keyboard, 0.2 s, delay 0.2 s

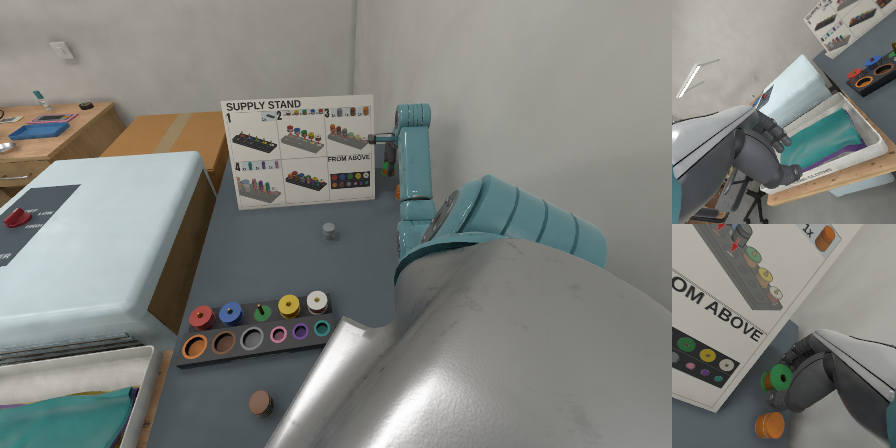R 163 437 667, 0 100 0, 9 0 100, 34, tips 15 21 124, 21 71 126, 4 70 125. L -412 376 -88, -10 97 22, 40 25 -88, 32, tips 15 -23 124, 21 -70 125, 4 -70 125. Base. Head -59 46. Camera 523, 0 72 70, 100 0 0

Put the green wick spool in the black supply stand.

R> a1 s4 x15 L> x1
